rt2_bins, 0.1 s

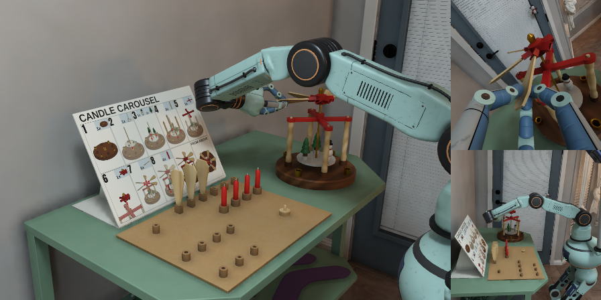R 561 -244 1050, -38 -90 -20, -40 35 -85, 1, tips 0 -12 147, 6 3 147, -5 3 146. Base. Camera -200 1002 1436, 58 -74 -35, -79 -62 2

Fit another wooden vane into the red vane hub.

0 128 128 128 128 128 127 255 128 128 128 128 128 128 128 128 128 128 128 128
